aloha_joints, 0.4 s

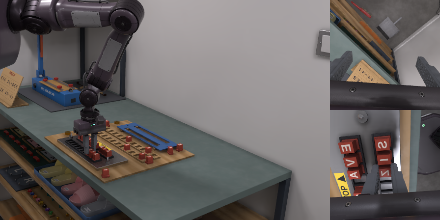R joints 46 101 -112 129 -28 -28 53, 146 -373 47, -1 -1 -100, -72 69 0, 19. L joints -28 130 31 111 -72 30 136, 442 320 364, 0 0 -100, 0 100 0, 110. Torso joints 885. Base. Camera -1256 -801 683, 95 10 -31, 13 -99 5
[-0.494, 2.272, 0.533, 1.941, -1.256, 0.529, 2.382, 1.00, 0.802, 1.760, -1.958, 2.244, -0.486, -0.488, 0.923, 0.17, 0.885, 0.000, 0.000, 0.000]

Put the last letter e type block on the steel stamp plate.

[-0.493, 2.271, 0.532, 1.942, -1.256, 0.528, 2.381, 1.00, 0.805, 1.778, -1.948, 2.259, -0.499, -0.484, 0.924, 0.28, 0.885, 0.000, 0.000, 0.000]
